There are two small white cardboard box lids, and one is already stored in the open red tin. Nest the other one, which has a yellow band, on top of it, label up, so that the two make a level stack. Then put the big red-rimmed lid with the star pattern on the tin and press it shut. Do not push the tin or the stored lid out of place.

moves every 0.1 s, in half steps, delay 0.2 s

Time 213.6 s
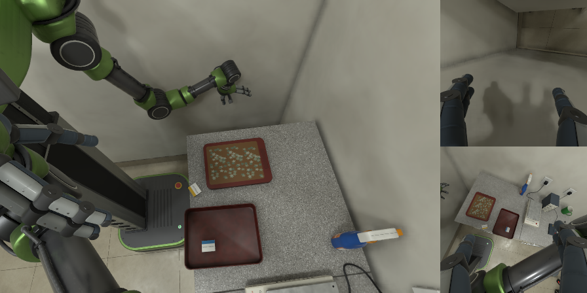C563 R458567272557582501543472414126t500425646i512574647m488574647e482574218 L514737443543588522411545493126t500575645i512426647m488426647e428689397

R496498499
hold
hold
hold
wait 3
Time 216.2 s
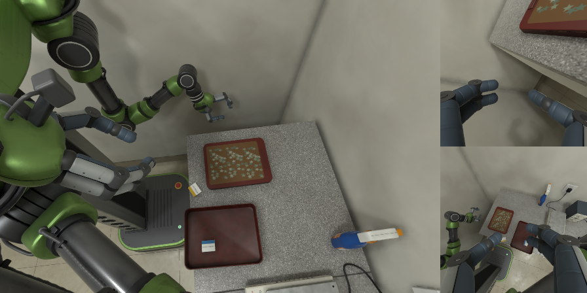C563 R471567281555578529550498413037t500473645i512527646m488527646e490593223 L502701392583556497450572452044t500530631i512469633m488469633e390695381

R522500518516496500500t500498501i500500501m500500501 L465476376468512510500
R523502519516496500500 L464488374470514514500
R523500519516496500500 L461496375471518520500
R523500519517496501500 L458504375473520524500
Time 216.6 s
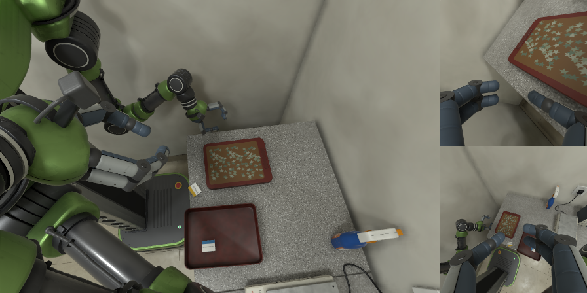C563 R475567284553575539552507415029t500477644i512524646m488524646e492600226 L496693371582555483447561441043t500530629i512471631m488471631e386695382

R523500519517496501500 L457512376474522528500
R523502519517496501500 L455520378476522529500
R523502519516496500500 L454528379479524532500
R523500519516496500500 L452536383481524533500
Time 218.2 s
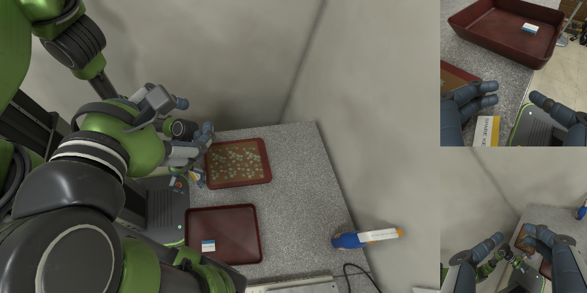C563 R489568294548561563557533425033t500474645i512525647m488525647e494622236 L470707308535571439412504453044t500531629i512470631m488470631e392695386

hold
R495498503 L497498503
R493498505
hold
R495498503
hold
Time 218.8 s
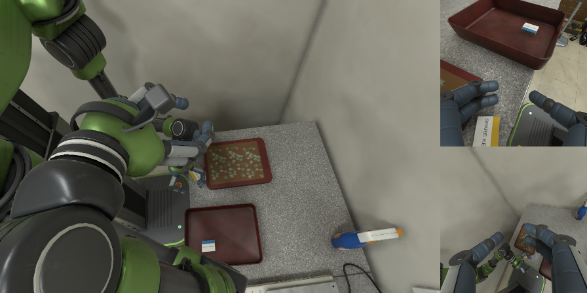C563 R489568294548561563557533425033t500474645i512525647m488525647e495622236 L470707309535571439412504453044t500531629i512470631m488470631e392695386

hold
L496496505500496500500t500504503i500496503m500496503
L497492510500490500500
L498486519501482498500
L498482527503474500500
L499476536503466500500i500499500m500499500
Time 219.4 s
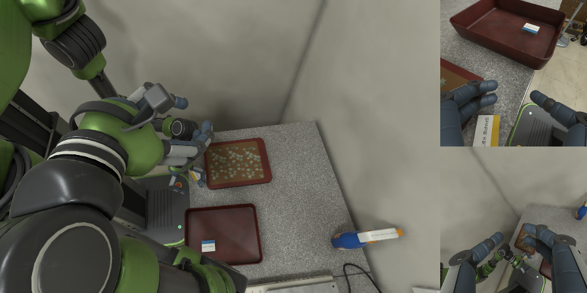C563 R489568294548561563557533425033t500474645i512525647m488525647e495621236 L470707309536571440413504451049t500534632i512468633m488468633e391695386

L501474543504460501500
L502474545504456501500
L503476544506456499500
L505480538503456500500
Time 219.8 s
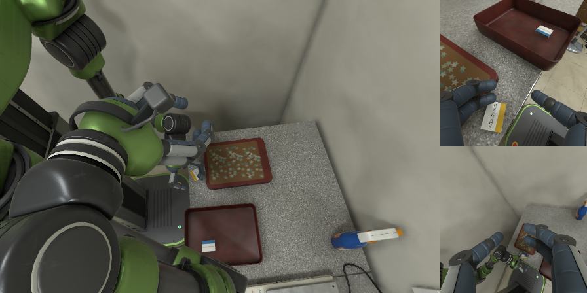C563 R488568294548561563557533425033t500474645i512525647m488525647e495621236 L470704315547572449423505436052t500535632i512466634m488466634e385694389

L507486532503456500500
L511492527502456501500
L514498524502456501500
L516502521500456503500
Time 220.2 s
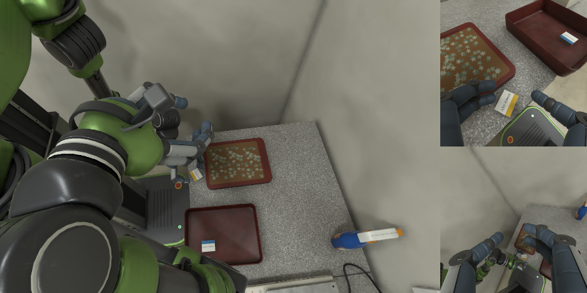C563 R488568294548561563557533425033t500474645i512525647m488525647e495621236 L472700322558574465442506418052t500535632i512466634m488466634e380693393

L516504521500454503500
L516502521499454502500
L515502523499456502500
L513502521498456499500
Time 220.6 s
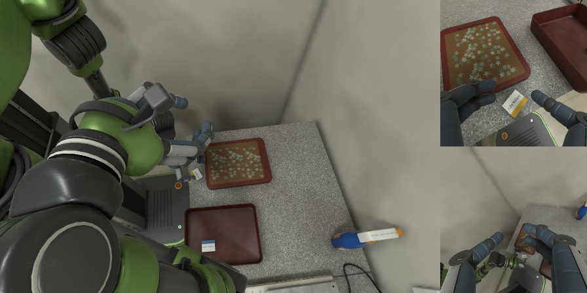C563 R489568294548561563557533425033t500474645i512525647m488525647e495621236 L475700326564575482466506406052t500535632i512466634m488466634e379693395

L510502519498456499500
L502504510501456496500
L496508499501458493500
L486516489503458487500
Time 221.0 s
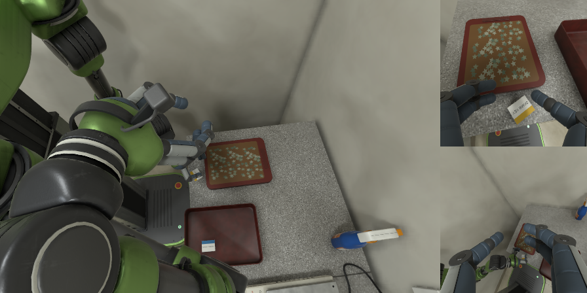C563 R488568294548561563557533425033t500474645i512525647m488525647e495621236 L478701330566575499493505400052t500535632i512466634m488466634e380693397

L478520482503460484500
L472524480502464481500
L471522481501468483500
L476518488500476484500
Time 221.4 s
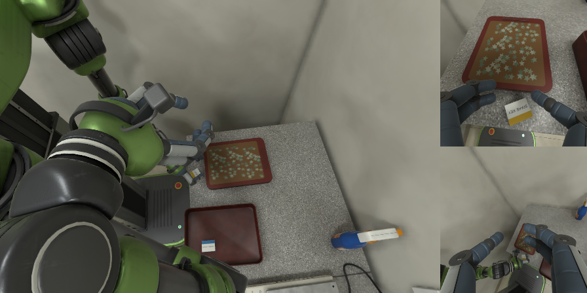C563 R489568294548561563557533425033t500474645i512525647m488525647e495621236 L476703329568571517518506402052t500535632i512466634m488466634e384693400

L484512492499484489500
L490506497
hold
hold
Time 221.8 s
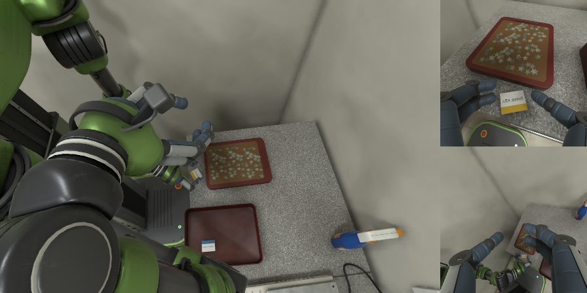C563 R489568294548561563557533425033t500474645i512525647m488525647e495621236 L472707327571565529534504406052t500535632i512466634m488466634e388693401

hold
L499508502
L499518502
L499526502502498501500
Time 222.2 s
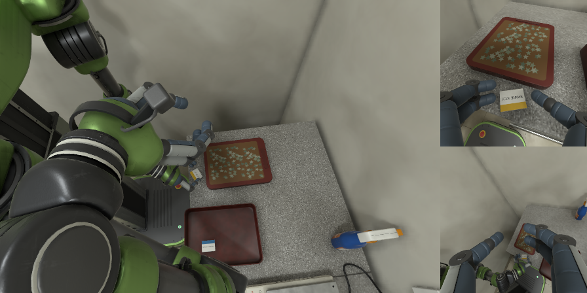C563 R489568294548561563557533425033t500474645i512525647m488525647e495621236 L472707327571564529535504406052t500535632i512466634m488466634e389693401

L499528502
L499524502
L499518502
hold
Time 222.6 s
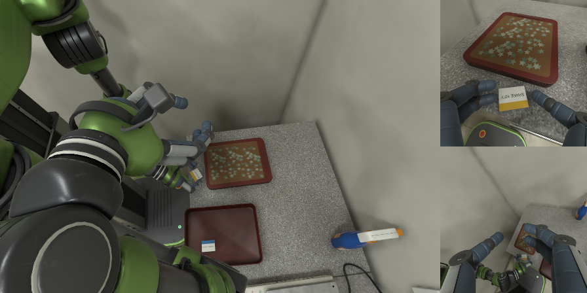C563 R489568294548561563557533425033t500474645i512525647m488525647e495621236 L472711327571564530536504407052t500535632i512466634m488466634e388693401

hold
L497506500
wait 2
Lt500495497i500505497m500506498
L496506502
hold
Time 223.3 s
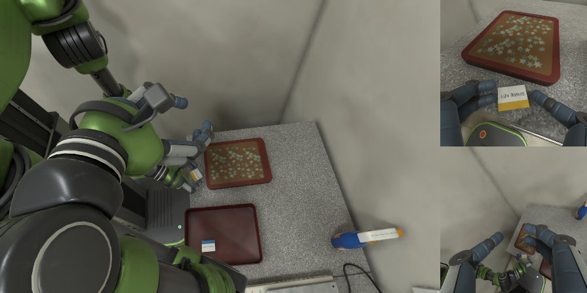C563 R488568295548561563557533425033t500474645i512525647m488525647e495622236 L472712327571564531536505407052t500535632i512466634m488466633e388693401

Lt500496499i500504499m500505499
Lt500495500i500505500m500505500
Lt500495500i500505500
Lt500495500i500505500m500505500
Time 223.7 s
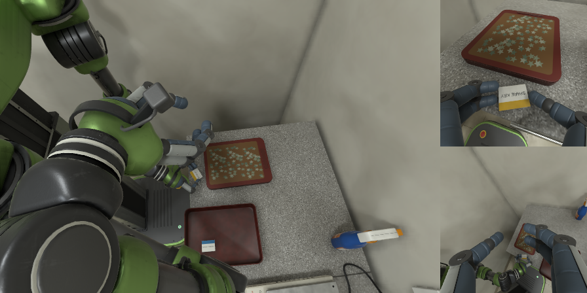C563 R488568295548561563557532425033t500474645i512525647m488525647e495621236 L472713327570564531536505407043t500530629i512471631m488469630e388693402

Lt500501500i500505500m500500501
Li500505500
Lt500502500i500505500
Li500505500
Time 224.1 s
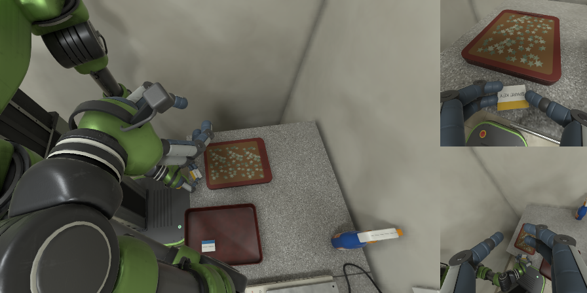C563 R488568295548561563557532425033t500474645i512525647m488525647e495621236 L472713327570564530536505407035t500525629i512477631m488470630e388693402

Li500505500
Li500505500
Li500505500
Li500505500
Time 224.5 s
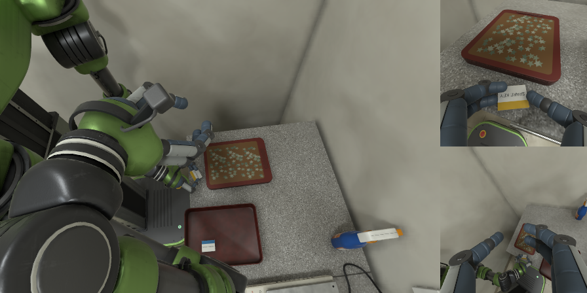C563 R488568294548561563557533425033t500474645i512525647m488525647e495621236 L472713327570564530536505407034t500527630i512483631m488470630e388693402

Li500505500
Li500505500
Li500505500
Li500505500
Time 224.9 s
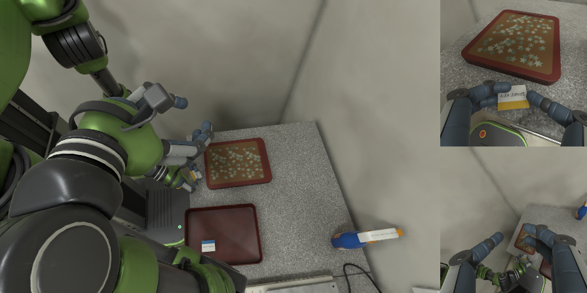C563 R488568294548561563557533425033t500474645i512525647m488525647e495621236 L472713327570564531536505407031t500527630i512489631m488470630e388693402

Lt500498499i500500499m500501500
Lt500496499i500500499m500503500
Li500500499
L499500502t500497499i500501499
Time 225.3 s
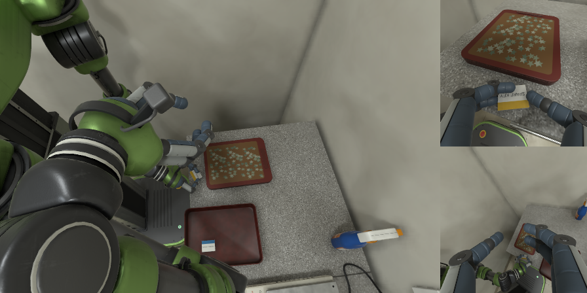C563 R488568294548561563557533425033t500474645i512525647m488525647e495621236 L472713327570564531536505407028t500527629i512494631m488470630e388693402

L499494502t500497499i500502499m500504499
L500484497498502499500
L501472493498506499500
L501460483498514499500t500499500m500502500
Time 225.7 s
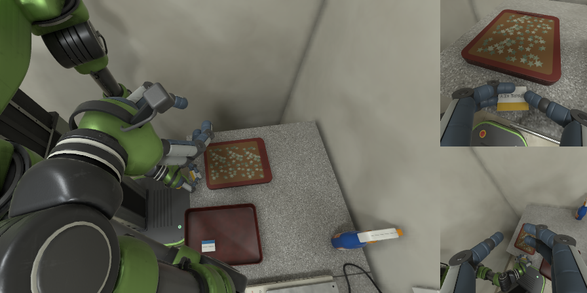C563 R488568295548561563557533425033t500474645i512525647m488525647e495621236 L472713327570564530536505407024t500523628i512494629m488471630e388693402

L503454471500522500500i500500501
L505450460500530500500
L506452448500536500500
L507456444500542500500
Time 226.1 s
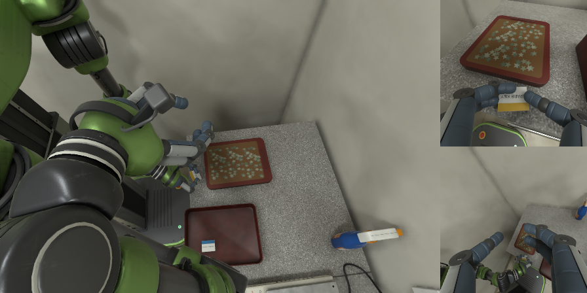C563 R489568294548561563557533425033t500474645i512525647m488525647e495621236 L473707324572564525529504405024t500524629i512495629m488471630e389693401

L509464442500544500500
L508474447500546500500
L508484450498546499500
L507492454498546499500
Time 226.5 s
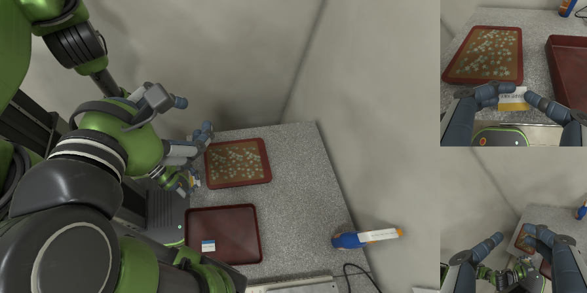C563 R489568294548561563557533425033t500474645i512525647m488525647e495621236 L474699314576564508506505400024t500524629i512495630m488472630e390694396

L506496455498546499500m500502500
L507498457500546500500
L507500457500546500500
L507500457500544500500
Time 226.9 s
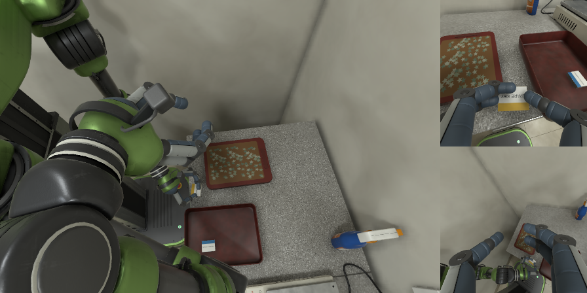C563 R488568294548561563557533425033t500474645i512525647m488525647e495621236 L476697305576564487479505402024t500524629i512495630m488472630e390695393

L507500457499544502500
L507500457499544502500
L507500457500546500500
L507502457500546500500
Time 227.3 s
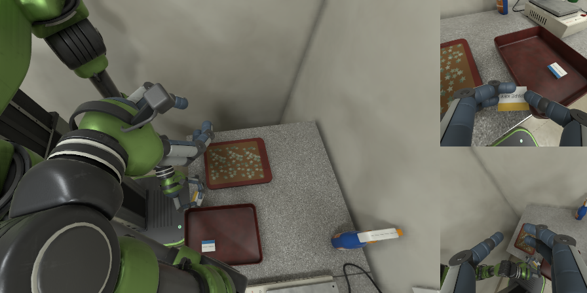C563 R489568294548561563557533425033t500474645i512525647m488525647e495621236 L477698296569564467454505411024t500524629i512495630m488472630e393695388

L508500455500546500500
L510500456500546500500
L510500456500546500500
L508500455500544500500
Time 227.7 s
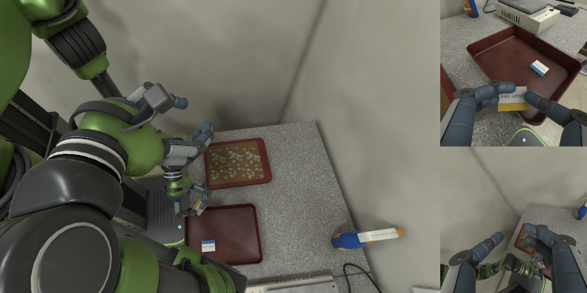C563 R489568294548561563557533425033t500474645i512525647m488525647e495621236 L479698288558564450431505427024t500524629i512495630m488472630e399695382

L508500455499544502500
L508500455499544502500
L510500456500546500500
L510502456500544500500
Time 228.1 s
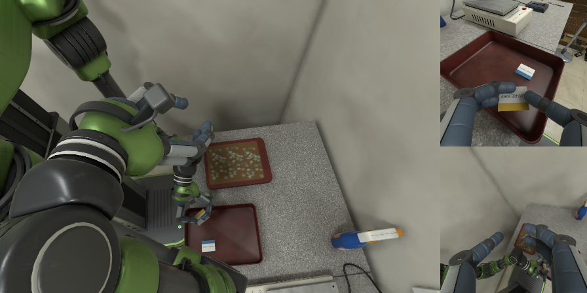C563 R489568294548561563557533425033t500474645i512525647m488525647e495621236 L480698279542564436414505448024t500524629i512495630m488472630e409694374

L510506454500544500500
L509514451500542500500
L509522451500540500500
L508528452500538500500
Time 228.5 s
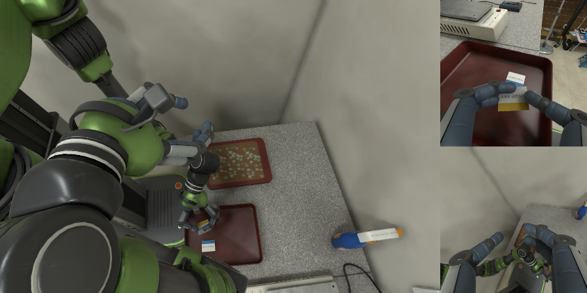C563 R489568294548561563557533425033t500474645i512525647m488525647e495621236 L482699271523564427404504473024t500524629i512495630m488472630e421691366

L507530457500534500500
L506526464500526500500
L503520474500518500500
L501512486500510500500
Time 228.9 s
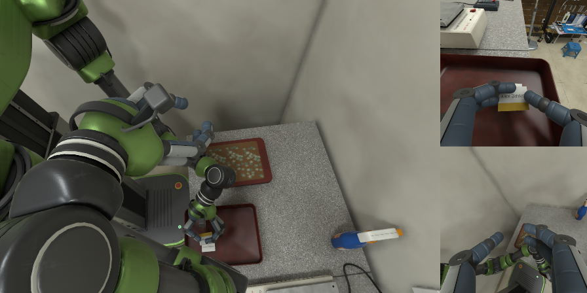C563 R489568294548561563557533425033t500474645i512525647m488525647e495621236 L483704262505564423400504496024t500524629i512495630m488472630e431685357

hold
hold
hold
L500502500503498503500
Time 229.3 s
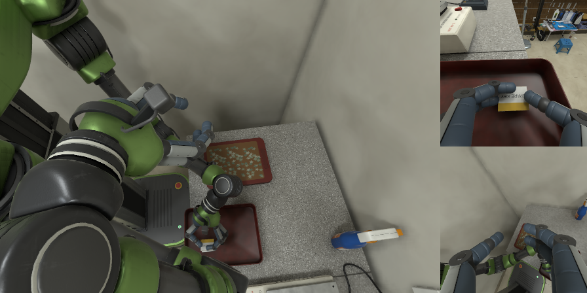C563 R489568294548561563557533425033t500474645i512525647m488525647e495621236 L484707259499564423400504505024t500524629i512495630m488472630e435682354

L503504497506498508500
L503508497505496509500
L501510498504496508500
L500512500
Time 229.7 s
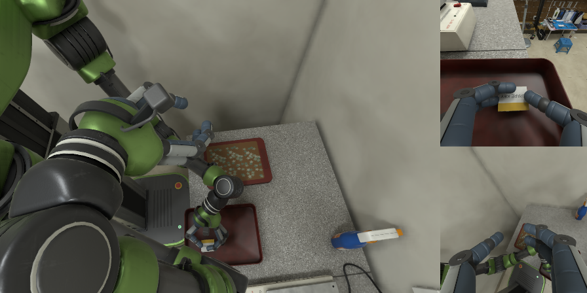C563 R488568294548561563557532425033t500474645i512525647m488525647e495621236 L485707258498566425400501504024t500524629i512495630m488472630e436682353

L499508502
L499504502
hold
hold
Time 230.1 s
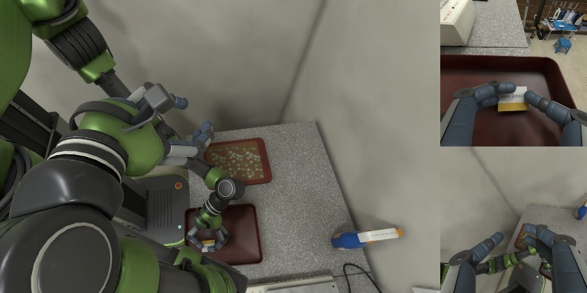C563 R489568294548561563557533425033t500474645i512525647m488525647e495621236 L485709258497566425400498503024t500524629i512495630m488472630e436681352

hold
Lt500498499m500501500
Lt500499500
Lt500501500m500499500
Lt500502500i500498500m500498500
Lt500504500i500496500m500496500
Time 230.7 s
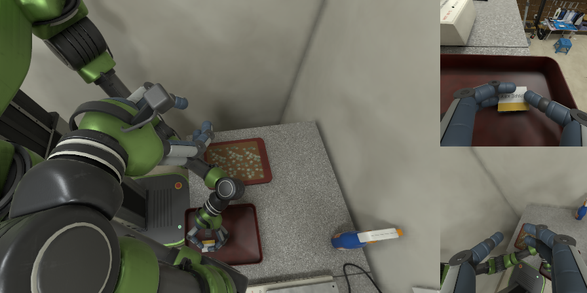C563 R489568294548561563557533425033t500474645i512525647m488525647e495621236 L485709258497566425400498503024t500524629i512495630m488472631e436681352

Lt500506500i500491500m500494504
Lt500514510i500475501m500487516
Lt500516516i500465517m500481515
Lt500518514i500470516m500486509
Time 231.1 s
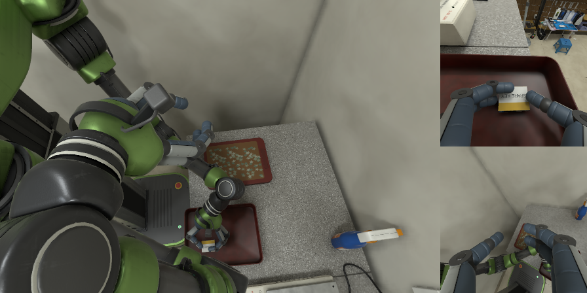C563 R489568294548561563557533425033t500474645i512525647m488525647e495621236 L485709258497566425400498503031t500528629i512491630m488468632e436681353

L497500503502500501500t500510507m500490503
Li500493502m500490501
Li500497501m500490502
Lm500491501
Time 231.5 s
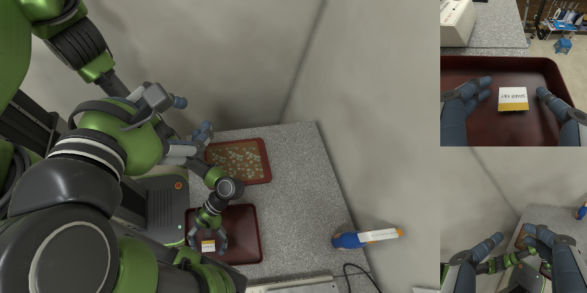C563 R488568295548561563557532425033t500474645i512525647m488525647e495621236 L485709258497566425400499503076t500547645i512456646m488453646e436681353

L499504502m500492500
hold
L499504502
hold
L499498502
L499494502m500497500
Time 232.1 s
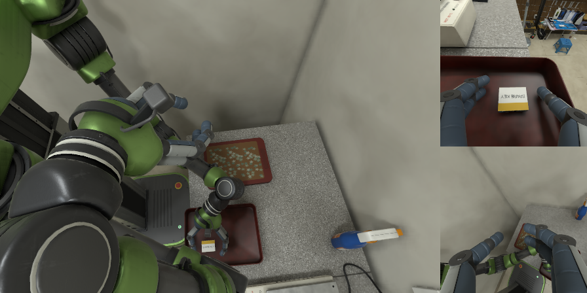C563 R488568294548561563557533425033t500474645i512525647m488525647e495621236 L485708258497567425400499503082t500548645i512453647m488445647e436681352

L499480504m500498499
L501466508499498502500m500501500
L505454525497492500500m500506500
L509452546497486500500m500508500
R502506504500502500500 L516454572497476500500m500509500
